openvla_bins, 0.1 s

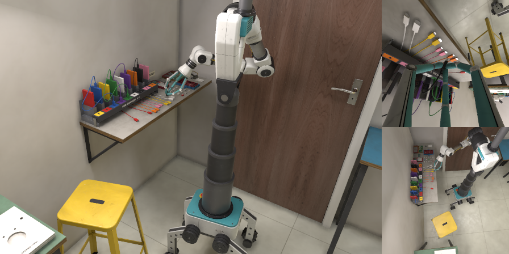R -135 -197 1888, -63 71 31, -6 35 -94, 3, tips 0 -12 199, 5 3 198, -5 3 197. Base. Camera 1737, 4 -85 -52

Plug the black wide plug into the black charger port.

114 118 130 137 143 133 26 128 128 128 128 128 128 128 128 128 128 128 128
